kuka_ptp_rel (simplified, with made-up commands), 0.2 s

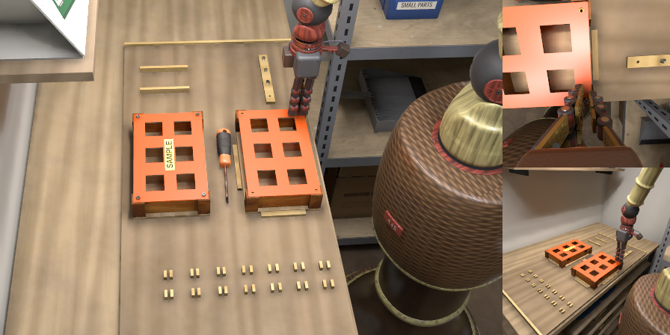R joints 54 -1 41 114 1 26 -30, 267 -317 87, 0 0 -100, -40 -92 0, 8. Torso joints 299. Base. Camera 978 624 1208, -35 -55 -75, -87 48 5

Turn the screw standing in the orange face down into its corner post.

PTP_REL {A1 0.35, A2 0.12, A3 -0.10, A4 -0.03, A5 0.06, A6 -0.07, A7 25.11}
GRIP(6.4)
